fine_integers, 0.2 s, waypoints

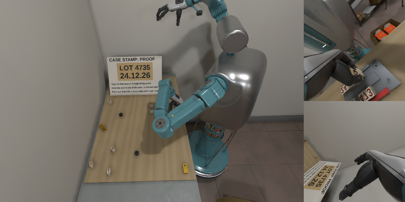R 444 66 584, 43 -12 -89, 76 58 29, 96, tips 15 -12 123, 21 106 124, 4 106 125. L 271 221 88, 14 10 -98, 80 58 17, 11, tips 16 -28 124, 16 -63 125, 6 -44 66. Base. Camera -25 899 925, 40 -57 -72, -82 -57 -1
44380,6640,58388,12625,23645,1371,9600,1503,-1203,12307,2121,10565,12424,404,10634,12532,27083,22059,8793,13880,27226,2392,1077,1551,-2756,12432,1560,-6273,12547,634,-4392,6621,0,0,0

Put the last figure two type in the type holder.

44366,6620,58408,12625,23645,1370,9600,1500,-1198,12309,2123,10560,12426,403,10630,12534,27135,21940,7494,13892,27015,2275,0,1608,-3259,12339,1619,-5807,12394,626,-4391,6608,3,-2,0
